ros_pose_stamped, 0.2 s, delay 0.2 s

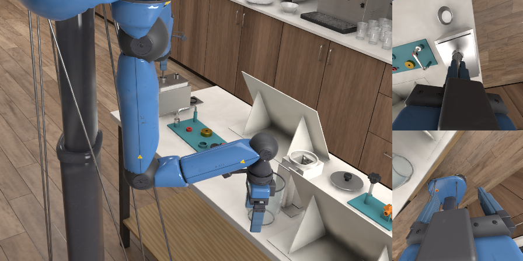R 390 -214 193, 0 0 -100, 0 -100 0, 94. L 105 773 214, 0 0 -100, -13 99 0, 9. Base. Camera 151 -1296 1067, 5 87 -49, 100 -2 6
right_pose: {position: {x: 0.3896, y: -0.2141, z: 0.1929}, orientation: {x: -1.000, y: -0.001, z: -0.001, w: 0.001}}
right_gripper: {position: 0.0940}
left_pose: {position: {x: 0.1051, y: 0.7731, z: 0.2141}, orientation: {x: 0.066, y: -0.998, z: 0.001, w: 0.000}}
left_gripper: {position: 0.0089}
base: {forward: 0.0000, left: 0.0000, turn_left: 0.000}

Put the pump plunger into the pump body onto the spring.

right_pose: {position: {x: 0.3897, y: -0.2141, z: 0.1929}, orientation: {x: -1.000, y: -0.001, z: -0.001, w: 0.001}}
left_pose: {position: {x: 0.1052, y: 0.7736, z: 0.1914}, orientation: {x: 0.066, y: -0.998, z: 0.001, w: 0.000}}
left_gripper: {position: 0.0219}
base: {forward: 0.0001, left: 0.0000, turn_left: 0.000}
